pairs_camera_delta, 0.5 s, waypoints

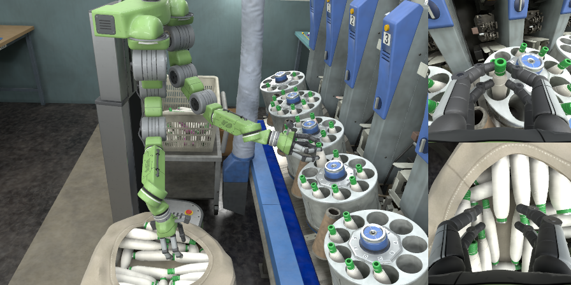R -133 376 1252, 26 84 48, -6 51 -86, 58, tips 19 -37 147, 18 37 146, -18 37 147, -18 -37 147. L 382 29 1289, 94 27 -19, -32 57 -76, 13, tips 19 15 146, 18 -14 145, -18 -17 146, -18 18 146. Base. Camera 1566, 3 -86 -50

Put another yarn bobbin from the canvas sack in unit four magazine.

R: position x=+2 y=+4 z=+2 rotation rx=-0.3 ry=+0.1 rz=+0.0 grip=-1 index index_x=+0 index_y=+0 index_z=-1 middle middle_x=+0 middle_y=+0 middle_z=+0 ring ring_x=+0 ring_y=+0 ring_z=+0 | L: position x=+7 y=+22 z=+15 rotation rx=+0.2 ry=+0.5 rz=-0.4 grip=-12 thumb thumb_x=+0 thumb_y=-13 thumb_z=-5 index index_x=+0 index_y=+18 index_z=-8 middle middle_x=+0 middle_y=+23 middle_z=-10 ring ring_x=+0 ring_y=-24 ring_z=-10 | base forward=+0 left=+0 turn_left=+0.0
